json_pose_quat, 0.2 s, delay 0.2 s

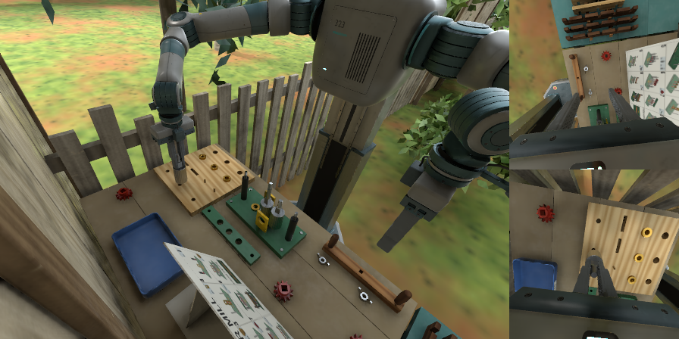R 591 -283 117, 0 0 -100, -100 -1 0, 16. L 448 367 296, 0 0 -100, 100 0 0, 70. Base. Camera 869 351 683, -55 -51 -66, -73 68 9
{"right": {"position": [0.591, -0.283, 0.117], "rotation": [0.001, 0.712, -0.702, 0.002], "gripper": 0.016}, "left": {"position": [0.448, 0.367, 0.296], "rotation": [0.000, 0.708, 0.706, -0.002], "gripper": 0.070}, "base": [0.000, 0.000, 0.000]}

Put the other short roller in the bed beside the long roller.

{"right": {"position": [0.559, -0.185, 0.152], "rotation": [0.000, 0.741, -0.672, -0.001], "gripper": 0.000}, "left": {"position": [0.448, 0.368, 0.295], "rotation": [0.001, 0.708, 0.706, -0.003]}}
